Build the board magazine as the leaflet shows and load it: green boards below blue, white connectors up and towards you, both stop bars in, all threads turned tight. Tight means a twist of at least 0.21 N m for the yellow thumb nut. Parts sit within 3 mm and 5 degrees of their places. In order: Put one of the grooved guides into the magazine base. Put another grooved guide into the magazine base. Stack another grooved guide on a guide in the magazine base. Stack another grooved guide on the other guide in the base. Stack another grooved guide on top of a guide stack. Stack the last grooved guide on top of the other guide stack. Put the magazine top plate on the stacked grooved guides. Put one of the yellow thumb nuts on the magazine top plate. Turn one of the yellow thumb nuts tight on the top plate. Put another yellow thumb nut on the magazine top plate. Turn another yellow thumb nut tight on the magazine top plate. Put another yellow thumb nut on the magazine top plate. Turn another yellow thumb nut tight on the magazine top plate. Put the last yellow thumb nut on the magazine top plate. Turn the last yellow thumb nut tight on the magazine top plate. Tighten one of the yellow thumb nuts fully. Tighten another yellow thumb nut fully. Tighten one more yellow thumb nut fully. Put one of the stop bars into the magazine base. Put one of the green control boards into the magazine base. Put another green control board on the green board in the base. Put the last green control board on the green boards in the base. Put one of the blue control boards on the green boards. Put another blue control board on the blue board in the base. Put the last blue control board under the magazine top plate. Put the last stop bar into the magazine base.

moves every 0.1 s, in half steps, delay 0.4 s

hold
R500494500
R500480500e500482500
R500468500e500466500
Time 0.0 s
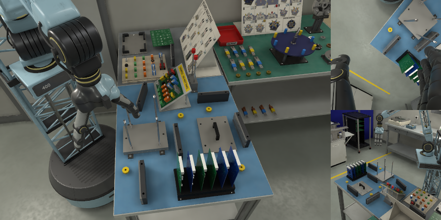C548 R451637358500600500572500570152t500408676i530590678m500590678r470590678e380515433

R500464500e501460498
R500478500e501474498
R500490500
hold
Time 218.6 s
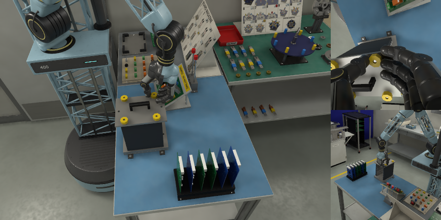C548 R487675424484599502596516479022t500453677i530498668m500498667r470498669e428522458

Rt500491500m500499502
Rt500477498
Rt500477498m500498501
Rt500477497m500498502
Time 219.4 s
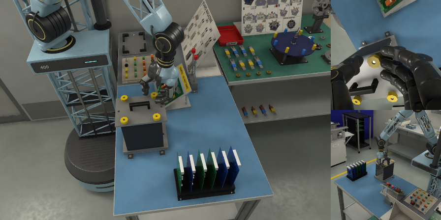C548 R488675424485599505594516469040t500435676i530498668m500498670r470498669e428522458

Rm500501498
Rm500501498
Rt500501500m500500497
Rt500501500m500498498
Rm500497499
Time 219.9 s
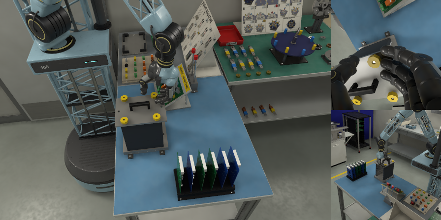C548 R488675424485599505593516468046t500430676i530498668m500499669r470498669e428522458

R500496500m500495500
R503478500m500494500
R506456499500498500500m500494500
R499434502500484500500m500495500
R487428505500464500500t500502500m500502501
R465446512500442500500t500503500m500504501
R445474520500424500500t500503500
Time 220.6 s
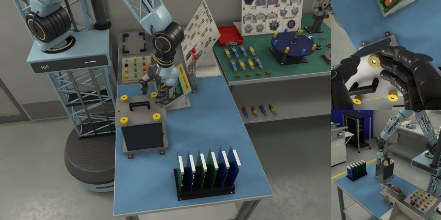C548 R488673424485599505593516468043t500431676i530498668m500497669r470498669e427521458

R433496519499416502500t500503500m500503500e448472529
R431506518500414503500e450474529
R430514516500414503500
R430518512502414501500
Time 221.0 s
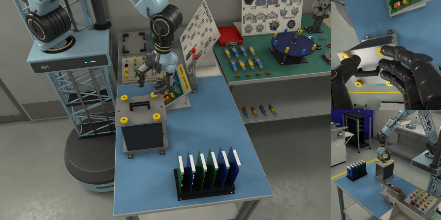C548 R485661425485599501598515490040t500432676i530498668m500495669r470498669e418515463

R431522510500414500500
R431524510500416500500
R434526510499418502500
R442526506500426503500
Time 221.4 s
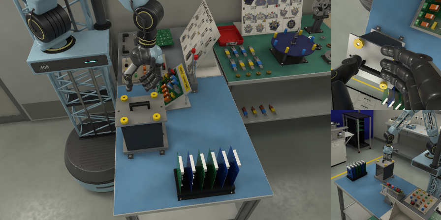C548 R471661428486599492586516548040t500434676i530498668m500498669r470498669e407510468

R459528503502448501500
R477532501500470500500
R491532496500488500500
R496526492
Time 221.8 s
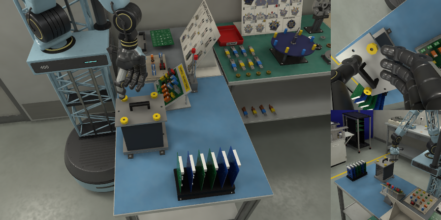C548 R458666430493599485543516589040t500435676i530498668m500498669r470498669e398507471

R497516493
R497506498500500500500
hold
hold
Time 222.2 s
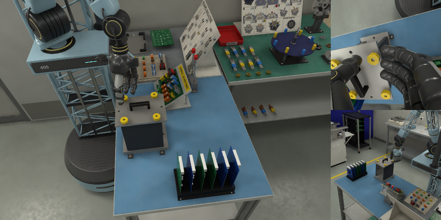C548 R452673430497599484518516597040t500435676i530498668m500498669r470498669e398507469

Rt500515500m500493495
Rt500525500m500491494
Rt500524500m500492494
Rt500521500m500489492
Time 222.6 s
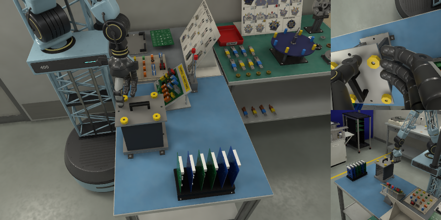C548 R451675429497599484518516597040t500435676i530498668m500498669r470498669e399508467

Rt500523498m500489492
Rt500523497
Rm500487491
hold
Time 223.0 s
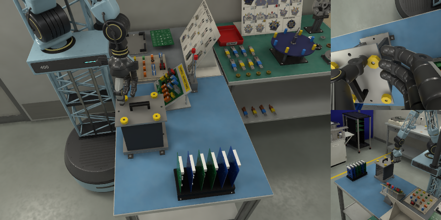C548 R451675429497599484518516597022t500450677i530498668m500495666r470498669e399508467

Rt500521496
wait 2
R504502501500510500500
R506502499500522500500
R508502499500528500500
R508502499500530500500
